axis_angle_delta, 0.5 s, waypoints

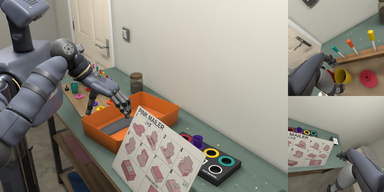R 459 -200 1321, 0 0 -100, 97 26 0, 96, tips 15 -12 123, 21 106 124, 4 106 125, -13 107 122, -28 104 102. L -127 821 978, 0 0 -100, -39 -92 0, 58, tips 15 -10 124, 23 -83 125, 6 -83 125, -10 -40 66, -21 -39 60. Base. Camera 796 -971 1783, -25 86 -44, 96 27 -2

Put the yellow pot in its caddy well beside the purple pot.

right rotation: 0.05 0.38 -0.92 0.2
left position: 0.0 0.1 -2.2; gripper: 4.5; thumb: 0.0 -0.7 0.0; index: 0.0 0.8 0.0; middle: 0.0 0.8 0.0; ring: 0.0 0.0 -0.1; little: -0.1 0.0 -0.1
base: 0.0 0.0 0.0
